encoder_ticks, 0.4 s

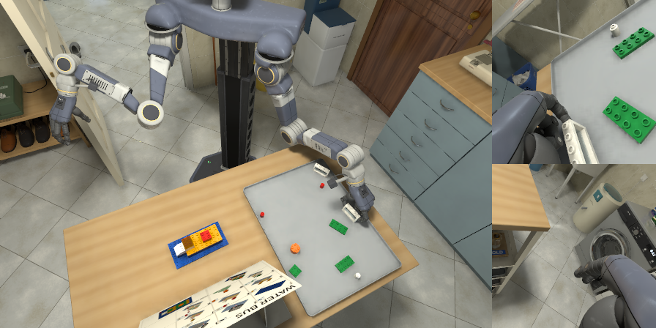R joints -8 64 64 103 -28 -108 -67, 470 -399 1041, 0 0 -100, 100 0 0, 96, tips 15 -12 123, 21 106 124, 4 106 125, -13 107 122, -28 104 102. L joints 82 29 -25 87 11 -76 3, 329 643 896, 0 0 -100, -54 -84 0, 37, tips 15 -11 116, 15 -83 118, 7 -44 72, -10 -40 64, -21 -39 58. Torso joints 619. Base. Camera 912 404 1845, -55 -18 -82, -36 93 4
1955,2776,2781,3218,1726,817,1287,96,15,-12,123,21,106,124,4,106,125,-13,107,122,-28,104,102,2976,2381,1761,3035,2175,1183,2081,37,15,-11,116,15,-83,118,7,-44,72,-10,-40,64,-21,-39,58,619,0,0,2048

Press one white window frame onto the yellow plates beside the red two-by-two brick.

1955,2776,2781,3217,1726,817,1287,96,15,-12,123,21,106,124,4,106,125,-13,107,122,-28,104,102,2964,2390,1759,3080,2192,1132,2070,22,18,-39,109,19,-54,110,7,-44,67,-10,-40,59,-20,-40,55,619,0,0,2048
